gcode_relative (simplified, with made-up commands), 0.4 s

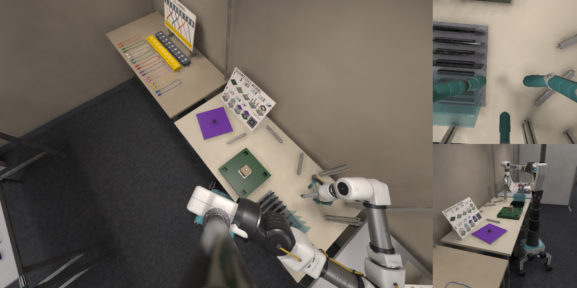R 268 -416 1129, 0 -2 -100, 59 -81 1, 57, tips 0 -35 200, 30 17 200, -30 17 200. Base. Head 24 69. Camera 24 11 1996, 33 15 -93, 40 -91 -1

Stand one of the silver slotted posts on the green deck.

G91 G1 X-8.5 Y-93.5 Z7.2 A0.4 B0.0 C1.9 S57.5
